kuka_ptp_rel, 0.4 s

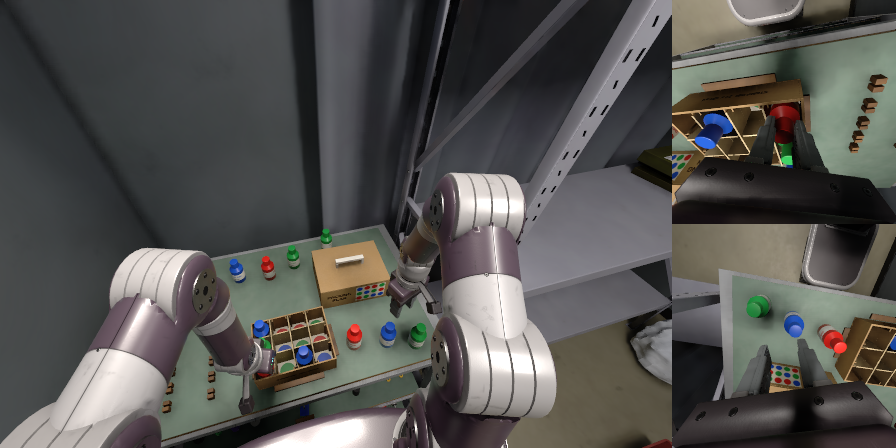R joints 18 13 35 108 0 24 -39, 365 -290 201, 0 0 -100, -36 93 0, 38. L joints -19 16 54 110 1 -16 0, 346 91 112, 26 -8 -96, 31 95 0, 26. Torso joints 801. Base. Camera 21 -22 882, 70 -18 -69, -25 -97 0

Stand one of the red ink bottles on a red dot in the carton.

R: PTP_REL {A1 0.05, A2 -0.09, A3 0.03, A4 0.10, A5 0.03, A6 -0.06, A7 -0.07}
L: PTP_REL {A1 -0.25, A2 -1.18, A3 -0.42, A4 0.98, A5 0.70, A6 0.52, A7 -0.50}
L: GRIP(40.9)
